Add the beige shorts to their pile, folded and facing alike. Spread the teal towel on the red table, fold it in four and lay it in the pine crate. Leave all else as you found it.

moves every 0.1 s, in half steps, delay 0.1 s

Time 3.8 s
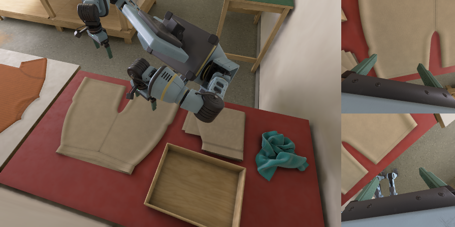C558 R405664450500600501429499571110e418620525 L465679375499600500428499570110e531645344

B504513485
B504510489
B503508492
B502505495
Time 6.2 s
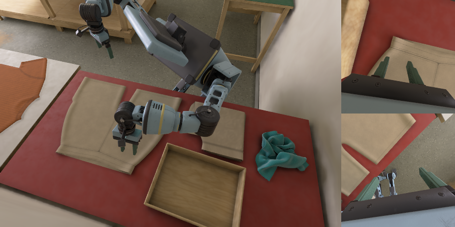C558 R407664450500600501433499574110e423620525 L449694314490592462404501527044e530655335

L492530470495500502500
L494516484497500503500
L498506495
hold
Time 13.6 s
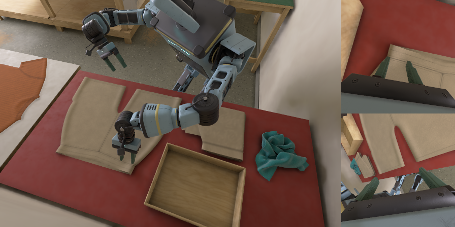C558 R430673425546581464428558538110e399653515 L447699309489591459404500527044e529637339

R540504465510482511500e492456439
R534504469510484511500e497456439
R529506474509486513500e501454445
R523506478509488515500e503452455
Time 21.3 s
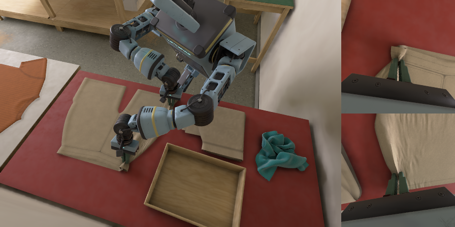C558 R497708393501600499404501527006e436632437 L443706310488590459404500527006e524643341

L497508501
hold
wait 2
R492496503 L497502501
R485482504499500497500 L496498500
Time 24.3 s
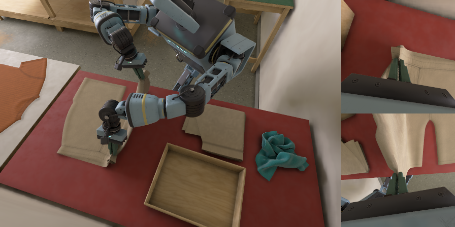C558 R461664403524597493407525527004e409621473 L433688313487589455404500527005e516636347

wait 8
B502498500
B504493500
B508487500
B511481500
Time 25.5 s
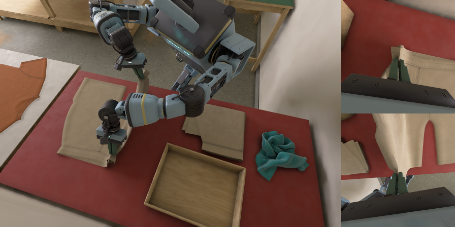C558 R459664403524597493407525527004e406621473 L432688314487589455404500527005e513636348

B514476500
B517472500
B519469500
B521466499
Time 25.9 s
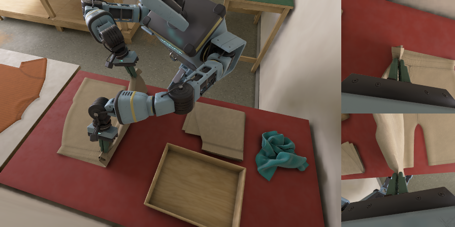C558 R447664407524597493407525527004e393621477 L419688318487589455404500527005e500636352

B521465499
B521464500
B521465500
B521466500
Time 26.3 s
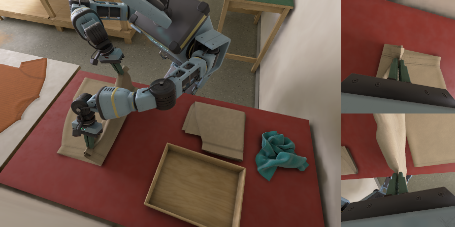C558 R429664412524597493407525527004e376621483 L402688323487589455404500527005e483636357

B519469500
B517472500
B514476500
B512481500
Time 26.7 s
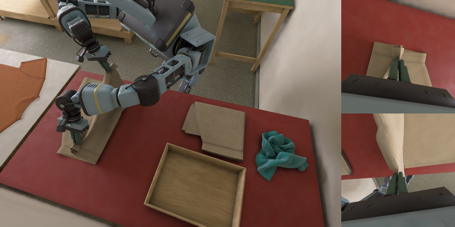C558 R414665416524597493407526527004e362621487 L387689327487589455404500527005e469636361

B508487500
B505492500
hold
hold
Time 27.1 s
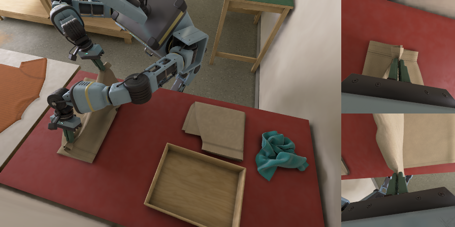C558 R409665418524597493407526527004e357621488 L381689329487589455404500527005e464636362

hold
hold
hold
hold
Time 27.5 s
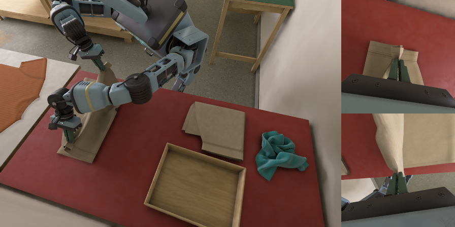C558 R409664418524597493407525527004e357621488 L382688329487589455404500527005e464636362

hold
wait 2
R490504502499500497500 L498502499
R480510506498500495500 L497502501499500497500
R472514509497500492500 L495504502497500497500
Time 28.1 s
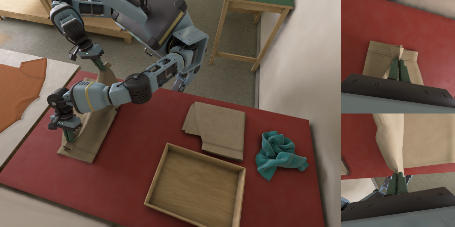C558 R408665418525596492407526527004e356623490 L381689328487589455404500527005e464636363

R467514509498500490500 L495506502497500497500
R465516509498500490500 L494508499497500497500
R463520510497500488500 L494508499497500497500
R460524511497500488500 L493508501498500495500
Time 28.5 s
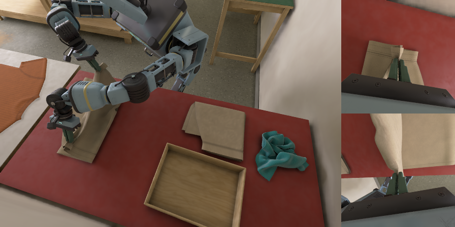C558 R401669420532594491409533526004e352629496 L380690329490588454404503527005e461637365

R459526512497498488500 L493508501498500495500
R459528512495498487500 L492510503497500497500
R460530511495500487500 L493512501495500496500
R460534511498500486500e490532531 L490512502496502494500
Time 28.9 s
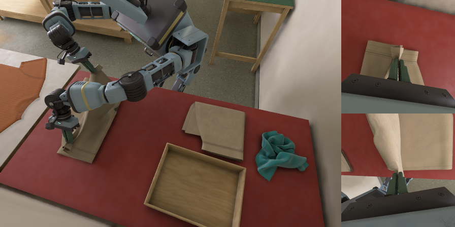C558 R392674423541590488413543524004e349637503 L379692329493588452404507527005e457639368

R462536511498500486500e492528532 L491512500496502494500
R464538512495500487500 L493514501498500495500
R465536510494500489500 L494514499498500495500
R467540509497500488500 L493516501496500494500
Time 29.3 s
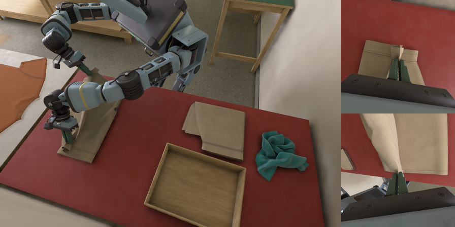C558 R384682425550585486418552523004e347643510 L377695329497587451404511527005e453641372

R470540508499500488500 L491516500496500494500
R472542509498500490500 L491516500496500494500
R473540507496500489500 L493516501
R475540506498500490500 L493518501497500497500
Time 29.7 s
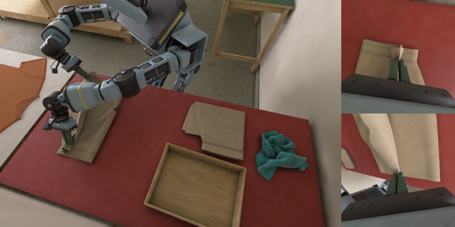C558 R377691427557581484422559522004e347650513 L375699329500586449405516527005e449645378

R477538507497500492500 L494516499497500497500
R481536507497500492500 L493514501498502495500
R484534506497500492500e501516507 L495514502
R488530503499500493500 L495512502497500497500
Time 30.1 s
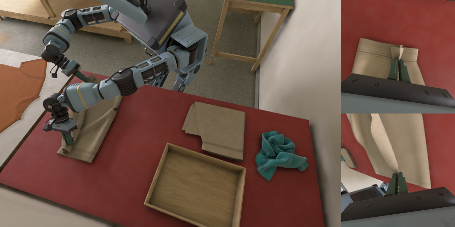C558 R373699428562576482426565520004e348655514 L374702330503585448406519527005e444648384

R490524502500500496500 L498510499
R495514502499500497500
hold
hold
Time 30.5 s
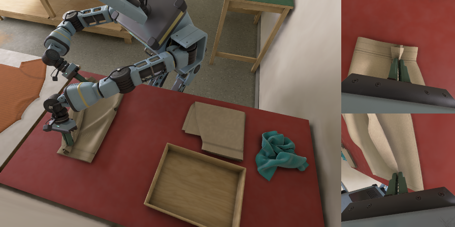C558 R371703429564574481428567520004e348657515 L373704330504585447406521526005e443650387

hold
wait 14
R499500502500500500510 L500502500500500500510
R499500502501500498511 L500502500502500501511
R497498501 L498500499501500503500
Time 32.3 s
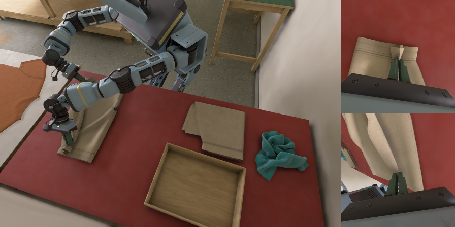C558 R371703429564574482428567520015e348657515 L373704330504585447406520526015e443650387

R498496499500500500508 L498498499500500504508
R498494499 L497498501
R496492500500500500509 L497498501503502503509
R492490503 L497498503502502505500
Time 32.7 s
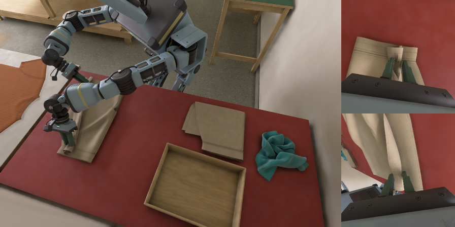C558 R370702429564574482429567520030e348657515 L373703330502585447405518526030e445649384

R492488503502500501506 L496496500502500505506
R488486503501500503500 L492494503503500508500
R480484504502500505504 L487492505505500513503
R470478508503500508500 L481486509505500518500
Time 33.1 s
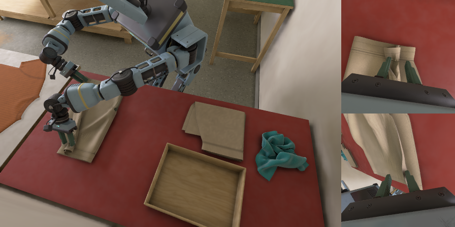C558 R368700430564575482428566521042e348655515 L371702330496586449405512527042e447647380

R463472510503500508504 L474482514506500520504
R461470509502500510500 L473478516506500520500
R464468506501498512500 L479478517506500520503
R477468503498490514500 L491476516508506512500e520476474
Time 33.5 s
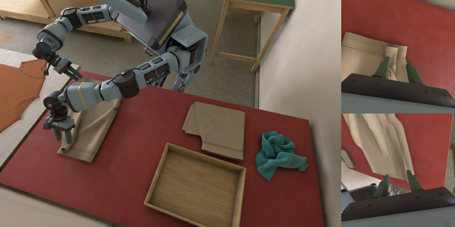C558 R360694431558580484423561522046e347650515 L366698333484587453404497527049e451644375

R486470496494480517505 L501474513507512503500
R491474491494476519500 L507472519506516496500
R492474490492476518500e501474483 L510472522507516494504
R492474488492476518500 L513470524505516494500
